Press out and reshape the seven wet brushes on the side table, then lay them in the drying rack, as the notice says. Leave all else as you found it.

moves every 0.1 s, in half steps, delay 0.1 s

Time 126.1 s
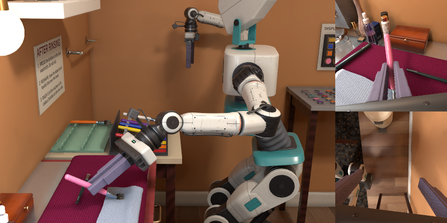C517 R531595783500600500517500598128e602546799 L451620479426553458451500587013e571591533

hold
hold
hold
hold
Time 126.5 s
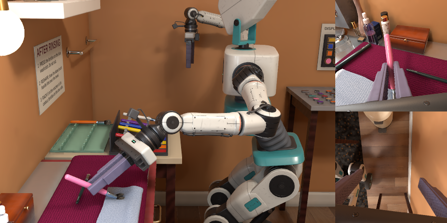C517 R531595783500600500517500598128e602546799 L451620479426553458451500587013e571591533

hold
hold
hold
hold
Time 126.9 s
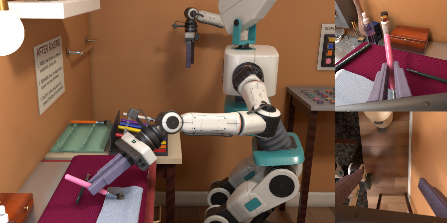C517 R531595783500600500517500598128e602546799 L451620479426553458451500587013e571591533

hold
hold
hold
hold
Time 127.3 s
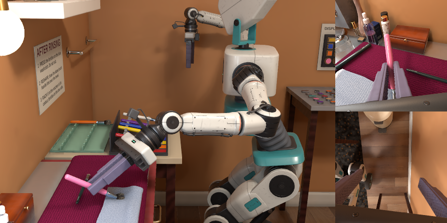C517 R531595783500600500517500598128e602546799 L451620479426553458451500587013e571591533

hold
hold
hold
hold
